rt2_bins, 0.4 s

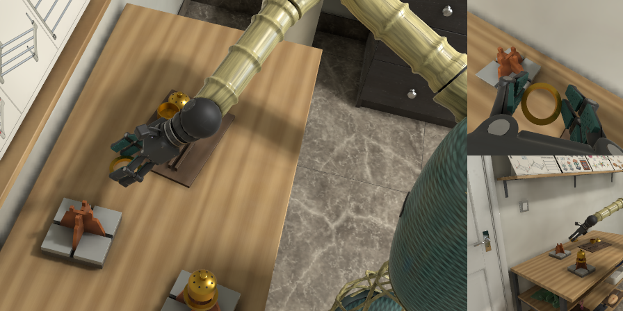R 811 171 137, 64 32 -70, 45 -89 1, 70. Base. Camera 299 1097 1473, 17 -62 -77, -91 -40 11

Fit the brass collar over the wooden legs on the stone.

0 143 198 136 129 127 146 123 128 128 128
